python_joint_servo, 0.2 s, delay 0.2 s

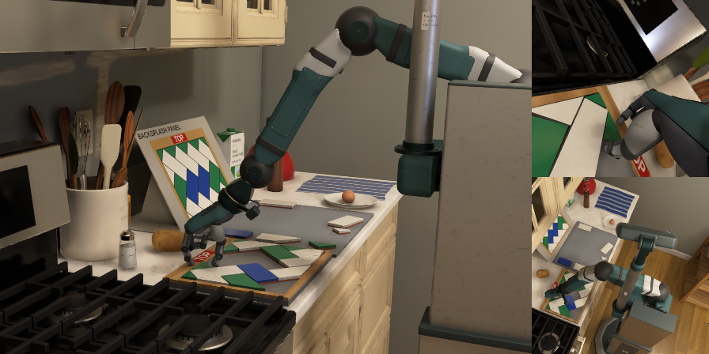R joints -102 63 89 -10 -13, -75 618 36, 13 5 -99, -38 93 0, 22, tips 15 20 125, 16 72 125, 7 43 68. Torso joints 852. Base. Camera -1463 -21 540, 92 33 -20, 34 -94 3
arm.servo_j([-1.774, 1.105, 1.553, -0.176, -0.229])
arm.gripper.move(0.022)
arm.move_thumb(0.015, 0.020, 0.125)
arm.move_index(0.016, 0.072, 0.125)
arm.move_middle(0.007, 0.043, 0.068)
torso.move(0.852)
base.move(0.000, 0.000, 0.000)

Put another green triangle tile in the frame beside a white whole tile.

arm.servo_j([-1.774, 1.088, 1.564, -0.170, -0.229])
arm.gripper.move(0.039)
arm.move_thumb(0.015, 0.009, 0.124)
arm.move_index(0.016, 0.086, 0.125)
arm.move_middle(0.007, 0.043, 0.073)
base.move(0.000, 0.000, 0.001)
